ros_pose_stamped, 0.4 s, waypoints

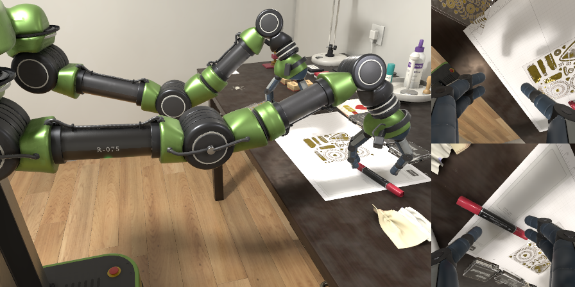R 855 -224 804, 6 14 -99, -76 65 4, 66, tips 0 -42 146, 12 41 147, -12 41 147. L 744 48 855, -9 -5 -99, 78 -62 -4, 55, tips 0 37 145, 12 -35 146, -12 -35 146. Camera 354 -815 1252, 18 86 -48, 97 -22 -4
right_pose: {position: {x: 0.8551, y: -0.2236, z: 0.8044}, orientation: {x: -0.417, y: 0.906, z: 0.050, w: 0.056}}
right_gripper: {position: 0.0664}
right_thumb: {thumb_x: 0.0000, thumb_y: -0.0421, thumb_z: 0.1457}
right_index: {index_x: 0.0115, index_y: 0.0414, index_z: 0.1467}
right_middle: {middle_x: -0.0115, middle_y: 0.0414, middle_z: 0.1467}
left_pose: {position: {x: 0.7442, y: 0.0484, z: 0.8550}, orientation: {x: 0.898, y: 0.436, z: -0.052, w: 0.002}}
left_gripper: {position: 0.0551}
left_thumb: {thumb_x: 0.0000, thumb_y: 0.0367, thumb_z: 0.1452}
left_index: {index_x: 0.0115, index_y: -0.0355, index_z: 0.1465}
left_middle: {middle_x: -0.0115, middle_y: -0.0355, middle_z: 0.1465}

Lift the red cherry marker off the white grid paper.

right_pose: {position: {x: 0.8499, y: -0.2293, z: 0.7797}, orientation: {x: -0.427, y: 0.902, z: 0.047, w: 0.047}}
right_gripper: {position: 0.0291}
right_thumb: {thumb_x: 0.0000, thumb_y: -0.0226, thumb_z: 0.1457}
right_index: {index_x: 0.0115, index_y: 0.0217, index_z: 0.1467}
right_middle: {middle_x: -0.0115, middle_y: 0.0217, middle_z: 0.1467}
left_pose: {position: {x: 0.7441, y: 0.0483, z: 0.8550}, orientation: {x: 0.898, y: 0.436, z: -0.052, w: 0.002}}
left_gripper: {position: 0.0560}
left_thumb: {thumb_x: 0.0000, thumb_y: 0.0369, thumb_z: 0.1452}
left_index: {index_x: 0.0115, index_y: -0.0366, index_z: 0.1464}
left_middle: {middle_x: -0.0115, middle_y: -0.0366, middle_z: 0.1464}
